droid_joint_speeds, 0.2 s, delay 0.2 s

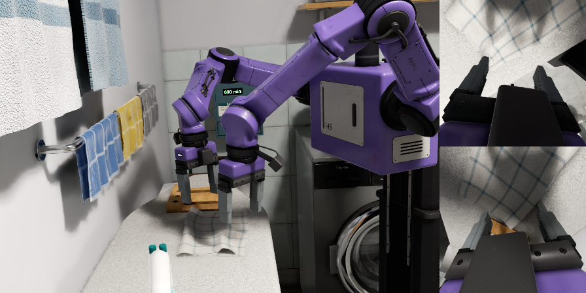R joints 111 18 66 86 -40 -87 -26, 516 -26 214, -3 5 -100, 93 36 -1, 80. L joints 144 20 27 110 -24 -52 -14, 477 142 216, 4 -10 -99, -93 -37 0, 80. Torso joints 734. Base. Camera 852 1120 612, -32 -92 -23, -94 34 -7

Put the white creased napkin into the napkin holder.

[-0.22, -0.17, 0.22, -0.38, 0.00, -0.26, -0.57, 0.15, 0.14, -0.27, -0.05, 0.12, 0.12, 0.32, 0.51, 0.15, -0.002, 0.000, 0.000, 0.00]
